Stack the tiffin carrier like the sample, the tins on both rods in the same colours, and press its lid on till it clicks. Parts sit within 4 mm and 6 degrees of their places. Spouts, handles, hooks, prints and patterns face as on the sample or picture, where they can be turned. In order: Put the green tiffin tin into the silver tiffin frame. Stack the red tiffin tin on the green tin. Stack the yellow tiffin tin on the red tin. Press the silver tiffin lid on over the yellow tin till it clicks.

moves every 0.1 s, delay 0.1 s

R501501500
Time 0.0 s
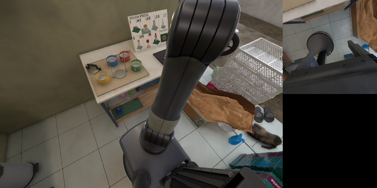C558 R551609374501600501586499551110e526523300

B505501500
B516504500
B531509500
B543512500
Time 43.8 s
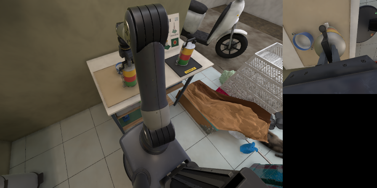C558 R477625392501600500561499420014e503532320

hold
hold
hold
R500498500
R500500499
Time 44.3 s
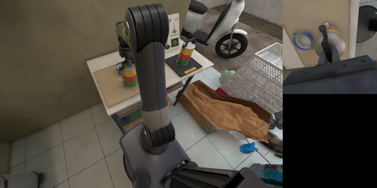C558 R477625392500600500561500420014e503532319

R501499499
hold
hold
hold
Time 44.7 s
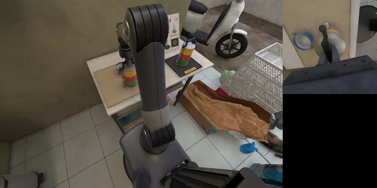C558 R477626392500600500561500420014e503532320

R501497499500500500528
hold
hold
hold
hold
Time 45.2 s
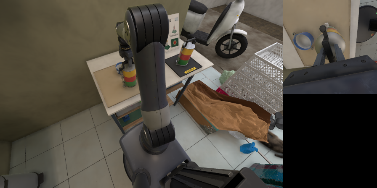C558 R477625393500600501561500420031e503532320

hold
R500496499
R500489499
R500478499
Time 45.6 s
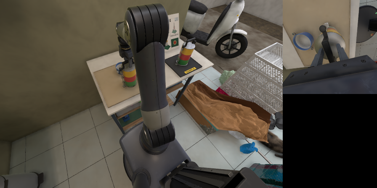C558 R477625392500600500561500420042e503532320

R501467500
R503462494
R506463484
R509470474
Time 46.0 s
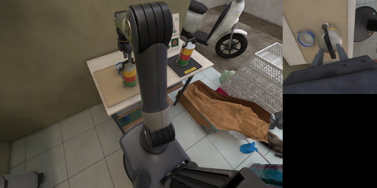C558 R478612391500600500561500420042e504529315

R512482468
R512492470
R509496478
R505498487
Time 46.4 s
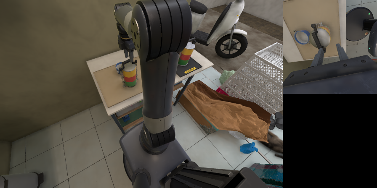C558 R481603381500600501561500420042e509524302

R502499494
hold
hold
hold
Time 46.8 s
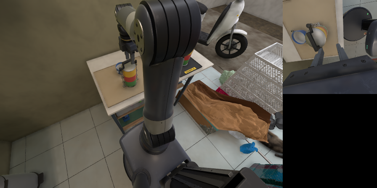C558 R483603376500600500561500420042e510523299

hold
hold
hold
hold
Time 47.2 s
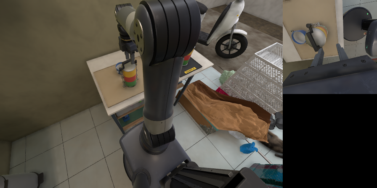C558 R483603376500600500561500420042e510523299

hold
hold
hold
hold
